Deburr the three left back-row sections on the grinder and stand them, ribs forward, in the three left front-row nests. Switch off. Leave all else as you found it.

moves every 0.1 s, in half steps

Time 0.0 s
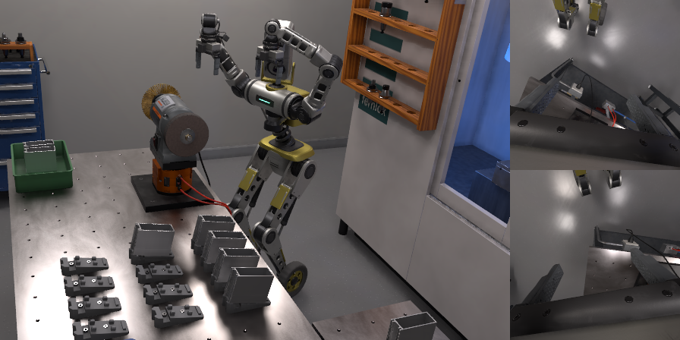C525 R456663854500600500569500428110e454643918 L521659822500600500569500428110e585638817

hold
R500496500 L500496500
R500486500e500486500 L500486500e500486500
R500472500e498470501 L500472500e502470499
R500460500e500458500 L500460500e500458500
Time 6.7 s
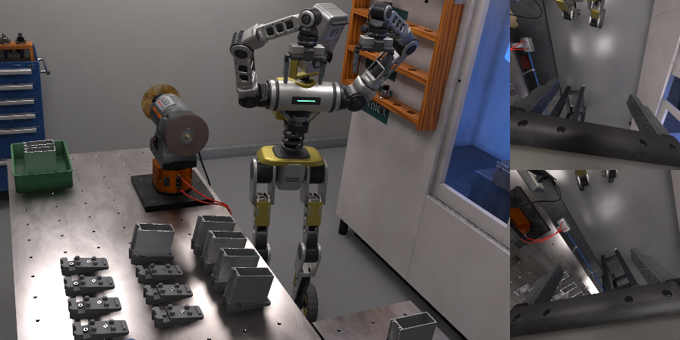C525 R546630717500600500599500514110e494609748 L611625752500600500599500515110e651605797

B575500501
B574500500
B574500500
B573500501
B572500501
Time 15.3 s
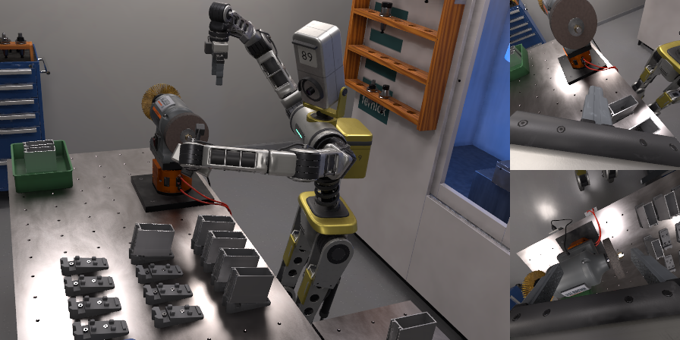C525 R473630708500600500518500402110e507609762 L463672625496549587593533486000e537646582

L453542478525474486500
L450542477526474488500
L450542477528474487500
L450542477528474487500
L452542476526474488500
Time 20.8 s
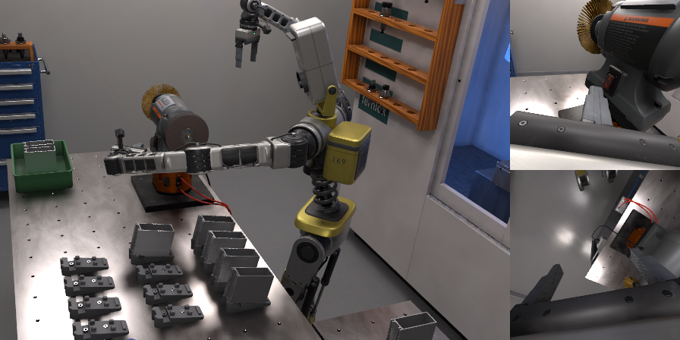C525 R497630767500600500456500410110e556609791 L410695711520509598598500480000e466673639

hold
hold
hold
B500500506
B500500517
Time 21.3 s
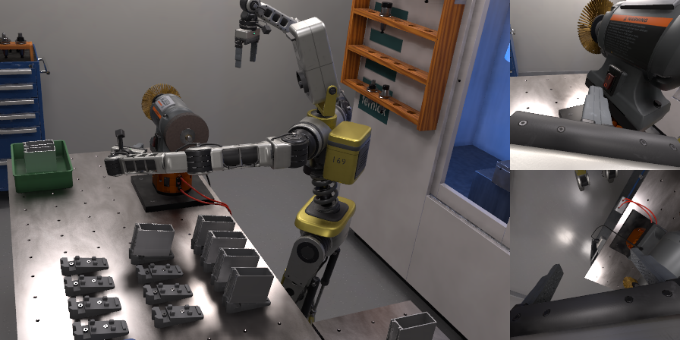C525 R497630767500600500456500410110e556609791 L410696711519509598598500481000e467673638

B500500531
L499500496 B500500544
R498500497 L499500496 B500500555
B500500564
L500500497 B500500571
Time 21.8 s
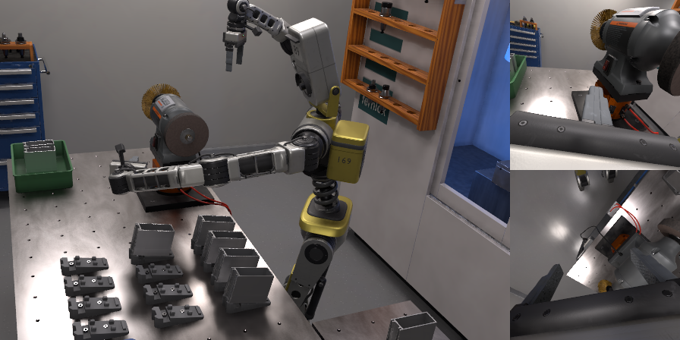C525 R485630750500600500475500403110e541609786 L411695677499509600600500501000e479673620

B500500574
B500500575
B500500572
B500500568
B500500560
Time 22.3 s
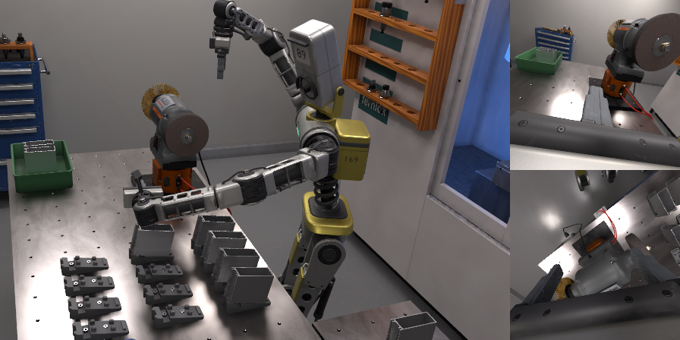C525 R476630724500600500501500400110e519609774 L424696635473509596596500527000e505673598

B500500550
L500500503 B500500538
B500500525
R500500503 L498500504 B500500511
R501500504 L498500504
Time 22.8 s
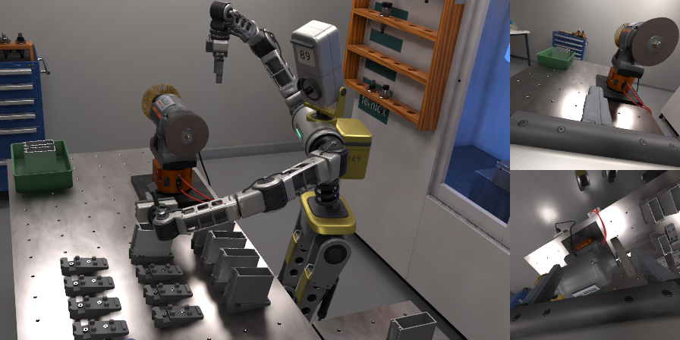C525 R474630714500600500512500401110e511609766 L431696620463509593593500537000e518673590

hold
hold
hold
hold
hold
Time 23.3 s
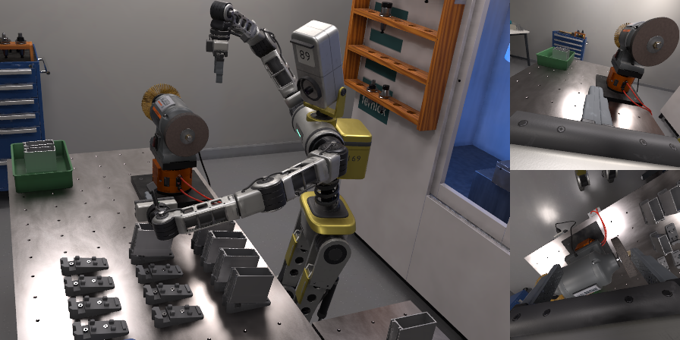C525 R474630715500600500511500401110e511609767 L431696621463509593593500537000e518673590

hold
L500500500
hold
hold
hold
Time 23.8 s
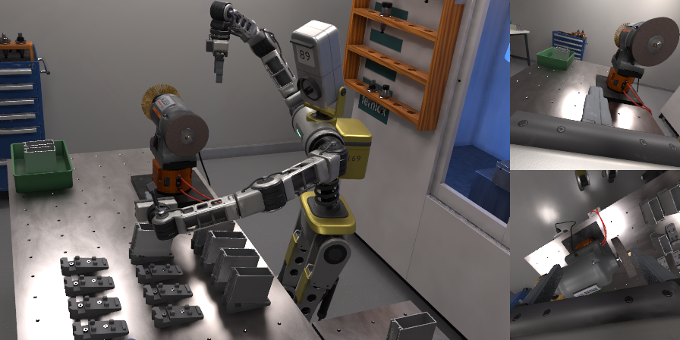C525 R474630715500600500511500401110e511609767 L431696621463509593593500537000e518673590

hold
hold
hold
hold
hold
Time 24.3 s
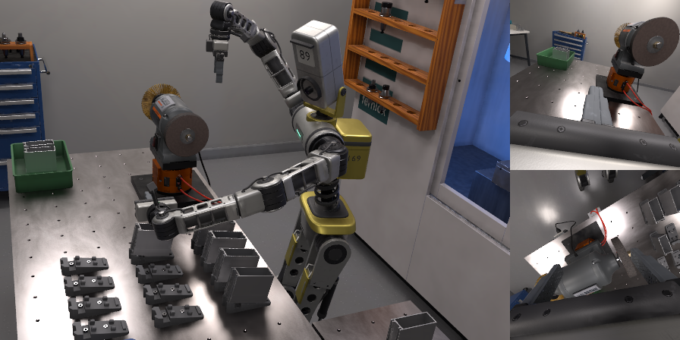C525 R474630715500600500511500401110e511609767 L431696621463509593593500537000e518673590

hold
hold
hold
hold
hold
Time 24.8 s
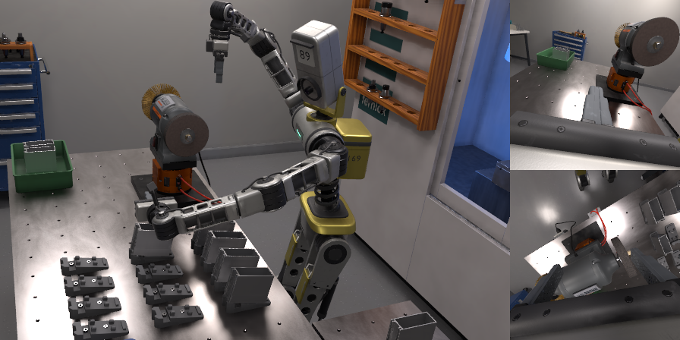C525 R474630715500600500511500401110e511609767 L431696621463509593593500537000e518673590

hold
hold
hold
L509490496499492496540
L521478492498482491540
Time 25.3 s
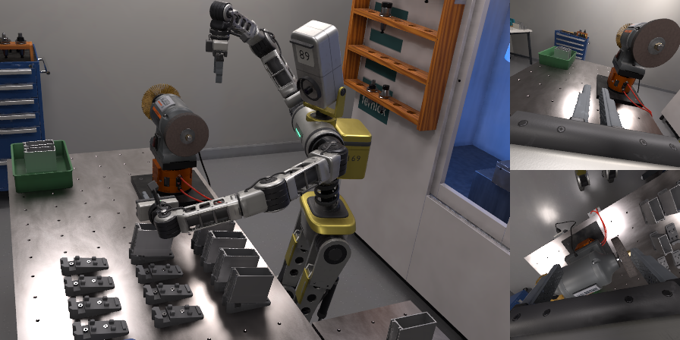C525 R474630715500600500511500401110e511609767 L431695621462509592592499539015e520672588

L534468485499472488540
L540464483498466487530
L543464480498464487500
L546468481499464488500
L547476480499464488500
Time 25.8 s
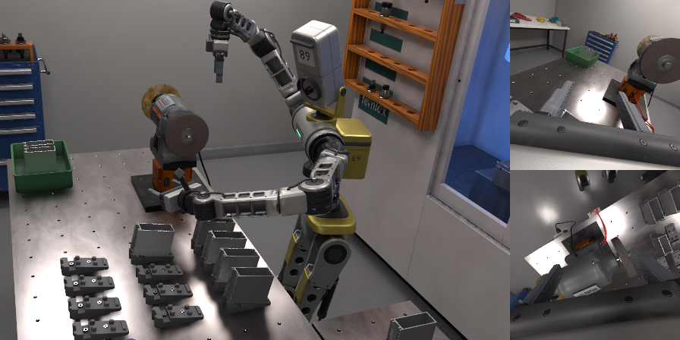C525 R474630715500600500511500401110e511609767 L443685615435517574573489567070e547664574

L549484478498464491500
L550494477498462494500
L552504473498462497500
L554512472498462501500
L554520472497464502500
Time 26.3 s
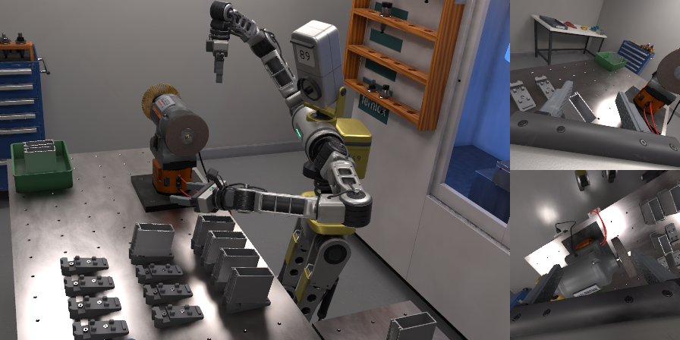C525 R474630715500600500511500401110e511609767 L457686608414520546544489589070e573669571

L543520478498472504500
L531518482498480504500
L524518485497484502500
L524518485497484502500
L525514486498486504500
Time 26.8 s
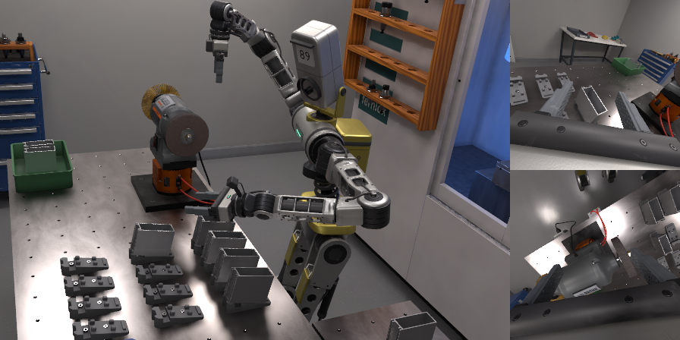C525 R474630715500600500511500401110e511609767 L465691603406518528528492596070e586670573

Re500500500 L522512489498488504500e516464505
L516510491500490503500e505452504
L515512496500492503500
L515512494498490501500
L516512491498490501500
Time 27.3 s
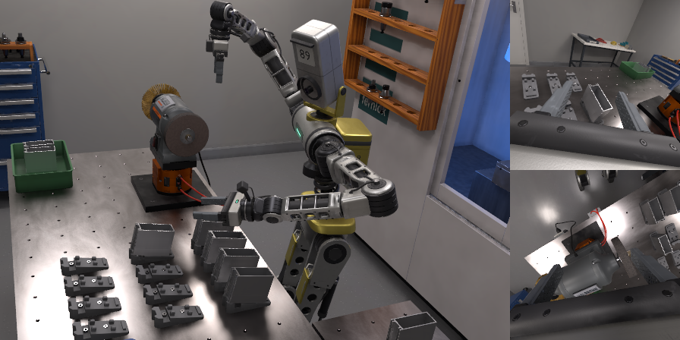C525 R474630715500600500511500401110e511608767 L470693601403516519518494598070e589661574

L516514491498490501500
L517514490498488504500
L533522480496480505500
L551534472496470508500
L560540467496464508500
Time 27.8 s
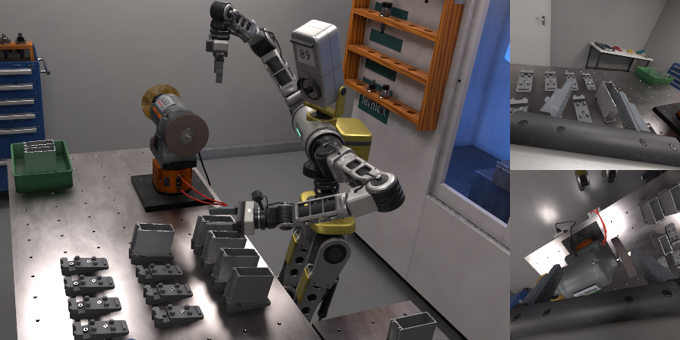C525 R474630715500600500511500401110e511608767 L479700595401511500499497600070e592657575

L562540466496462508500
L564540465494462509500
L562542466496462511500
L560548480497466510500
L556554498496470508500
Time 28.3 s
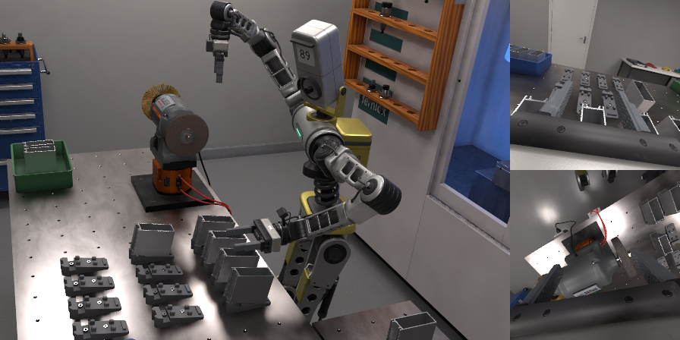C525 R474630715500600500511500401110e511608767 L496711588406503467467500594070e589659574

L539550518496482505500
L520540530
L506524525500498500500
hold
hold
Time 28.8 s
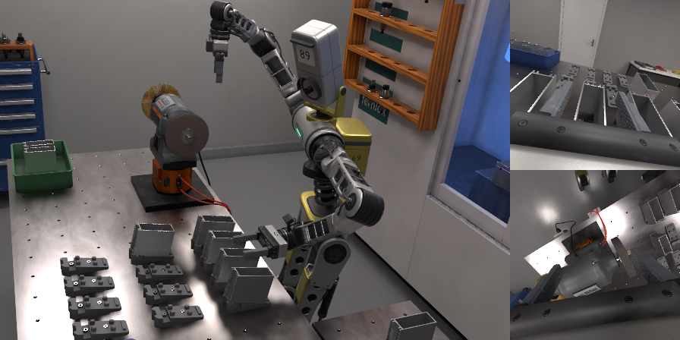C525 R474630715500600500511500401110e511608767 L500719593408501461461500592070e579667571

hold
hold
hold
hold
L497500500
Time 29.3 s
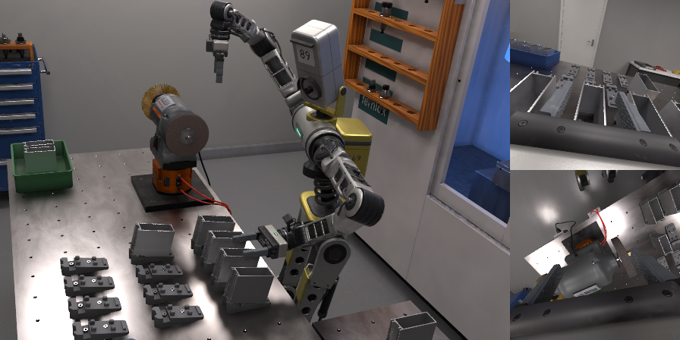C525 R474630715500600500511500401110e511608767 L500718593408501461461500592070e579667571

hold
hold
hold
hold
hold
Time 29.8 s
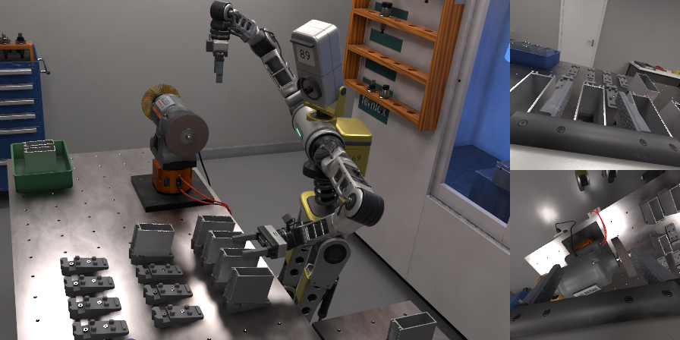C525 R474630715500600500511500401110e511608767 L500718593408501461461500592070e579667571

hold
hold
hold
hold
hold
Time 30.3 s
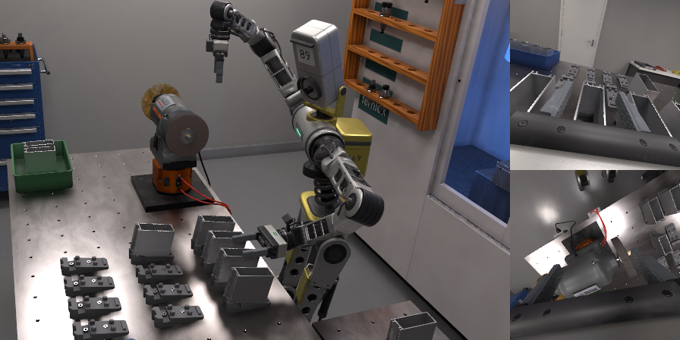C525 R474630715500600500511500401110e511608767 L500718593408501461461500592070e579667571

hold
hold
hold
L497524500
L493548498
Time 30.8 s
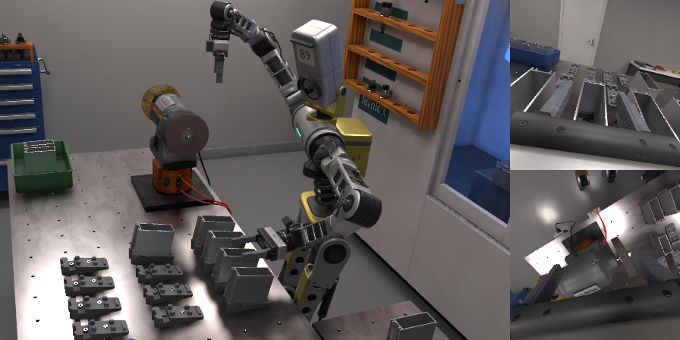C525 R474630715500600500511500401110e511608767 L499722593408501461461500592070e578669571

L492554496
L492546496
L496526498
hold
hold
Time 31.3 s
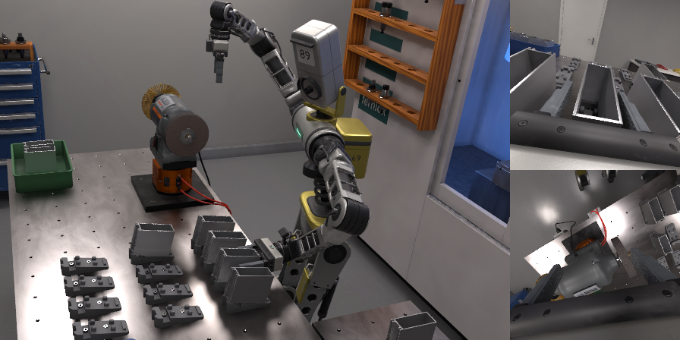C525 R474630715500600500511500401110e511608767 L498729592408501461461500592070e572675571

hold
hold
hold
hold
hold
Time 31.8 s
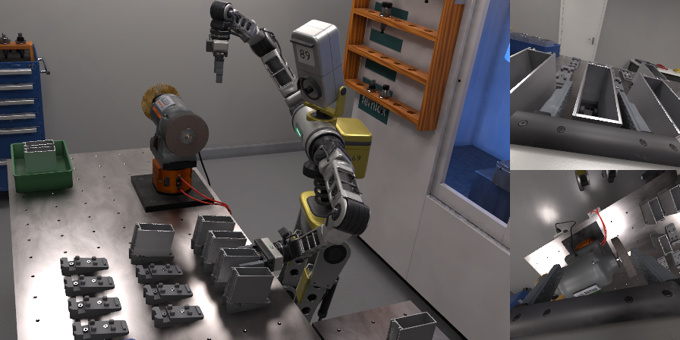C525 R474630715500600500511500401110e511608767 L498729592408501461461500592070e572675571

hold
hold
hold
hold
hold
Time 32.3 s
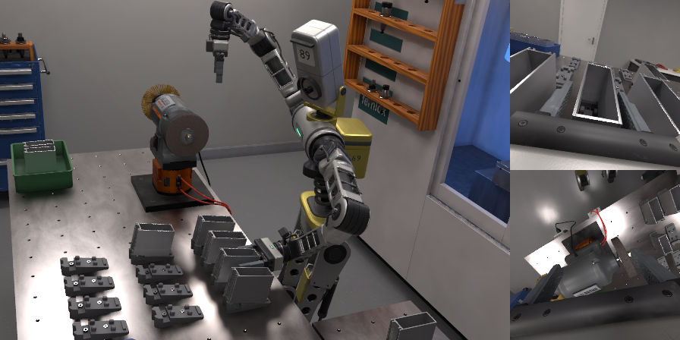C525 R474630715500600500511500401110e511608767 L498729592408501461461500592070e572675571

hold
hold
hold
hold
hold
